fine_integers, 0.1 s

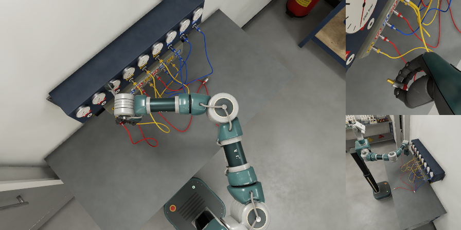R 623 -67 332, 12 65 -75, -5 -75 -66, 10, tips 17 32 123, 24 57 125, 7 58 124, -10 43 56, -22 42 51. Base. Camera 326 -86 1322, 16 -15 -97, -69 -72 0
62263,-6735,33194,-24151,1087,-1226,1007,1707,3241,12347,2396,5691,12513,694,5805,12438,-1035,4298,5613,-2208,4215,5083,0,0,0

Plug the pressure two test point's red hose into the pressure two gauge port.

62261,-6733,33200,-24149,1096,-1224,0,1911,5744,11442,2131,4342,11972,568,4678,11899,-1070,4247,5595,-2168,4215,5071,-1,1,1
